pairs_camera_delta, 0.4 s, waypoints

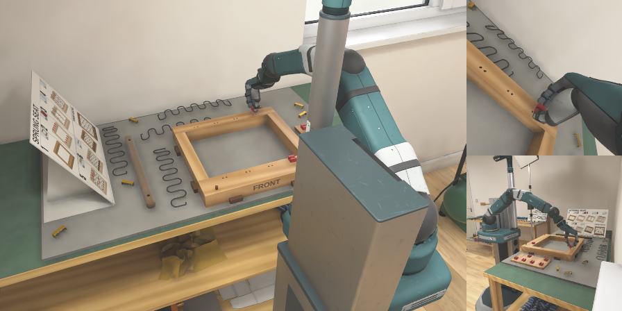R 72 -177 1444, 1 78 63, -38 -58 72, 17, tips 15 30 125, 21 62 126, 4 62 125. Base. Camera 830, -1 -79 -61

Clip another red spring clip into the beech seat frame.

position x=+0 y=+7 z=+6 rotation rx=-2.3 ry=+0.8 rz=+0.7 grip=-15 thumb thumb_x=+0 thumb_y=+2 thumb_z=+0 index index_x=+0 index_y=-2 index_z=+0 middle middle_x=+0 middle_y=-1 middle_z=+0 | base forward=+0 left=+0 turn_left=+0.1
